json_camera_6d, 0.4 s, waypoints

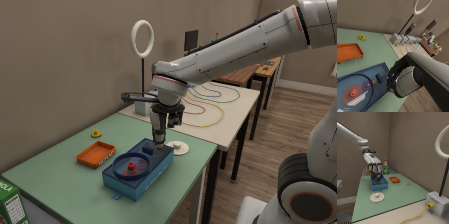R -31 96 764, -4 90 43, -5 -43 90, 20, tips 22 44 176, 33 84 178, 9 85 178, -14 60 80, -31 59 73. Camera 527, 4 -90 -43
{"arm": {"position": [-0.031, 0.096, 0.764], "rotation": [-0.998, -0.014, -0.063, -0.051, -0.433, 0.900], "gripper": 0.020, "thumb": [0.022, 0.044, 0.176], "index": [0.033, 0.084, 0.178], "middle": [0.009, 0.085, 0.178], "ring": [-0.014, 0.060, 0.080], "little": [-0.031, 0.059, 0.073]}}

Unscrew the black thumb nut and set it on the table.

{"arm": {"position": [0.003, 0.154, 0.707], "rotation": [-0.925, -0.189, 0.330, 0.379, -0.386, 0.841], "gripper": 0.005, "thumb": [0.023, 0.056, 0.173], "index": [0.032, 0.078, 0.176], "middle": [0.009, 0.078, 0.175], "ring": [-0.014, 0.060, 0.079], "little": [-0.031, 0.059, 0.073]}}
